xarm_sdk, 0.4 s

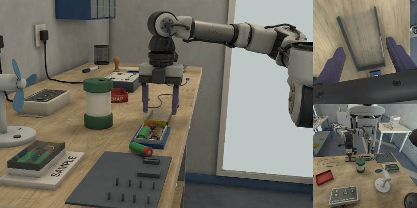R 578 -228 31, 0 0 -100, -100 4 0, 67. Camera 468 712 291, 12 -96 -25, -99 -13 3
arm.set_servo_cartesian([577.9, -228.0, 31.2, -180.0, 0.0, -92.4])
arm.set_gripper_position(520)

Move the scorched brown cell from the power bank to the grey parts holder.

arm.set_servo_cartesian([574.7, -169.2, 73.2, -179.9, -0.1, -124.8])
